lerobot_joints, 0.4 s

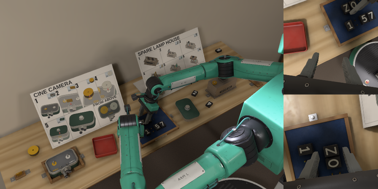R joints 70 -8 -83 63 -109 71 -10, 600 234 58, 5 31 -95, 98 -19 -1, 52. L joints 59 84 -67 120 -93 64 -8, 493 394 149, 26 -25 -93, -69 -72 1, 52. Torso joints 664. Base. Camera -171 884 1298, 53 -44 -73, -65 -76 -2
{"right_j1.pos": 69.9, "right_j2.pos": -8.2, "right_j3.pos": -83.1, "right_j4.pos": 62.5, "right_j5.pos": -108.6, "right_j6.pos": 71.2, "right_j7.pos": -10.1, "right_grip.pos": 47, "left_j1.pos": 59.4, "left_j2.pos": 83.8, "left_j3.pos": -66.9, "left_j4.pos": 120.5, "left_j5.pos": -93.3, "left_j6.pos": 64.3, "left_j7.pos": -8.4, "left_grip.pos": 47, "t1.pos": 663.8, "forward.pos": 0.0, "left.pos": 0.0, "turn_left.pos": 0.0}

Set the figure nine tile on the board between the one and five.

{"right_j1.pos": 72.7, "right_j2.pos": 2.9, "right_j3.pos": -81.3, "right_j4.pos": 79.6, "right_j5.pos": -109.7, "right_j6.pos": 75.5, "right_j7.pos": 5.1, "right_grip.pos": 47, "left_j1.pos": 59.4, "left_j2.pos": 83.8, "left_j3.pos": -66.9, "left_j4.pos": 120.5, "left_j5.pos": -93.3, "left_j6.pos": 64.3, "left_j7.pos": -8.4, "left_grip.pos": 47, "t1.pos": 663.8, "forward.pos": -0.1, "left.pos": -0.2, "turn_left.pos": 0.0}
